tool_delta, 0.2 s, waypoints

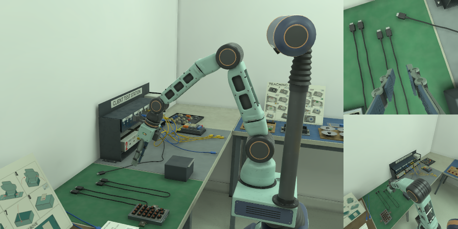R -143 605 1408, -35 93 12, 33 0 94, 30. Base. Camera 1536, 0 27 96, 100 -2 0

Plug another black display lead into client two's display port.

R500500500500499500500 B503516500
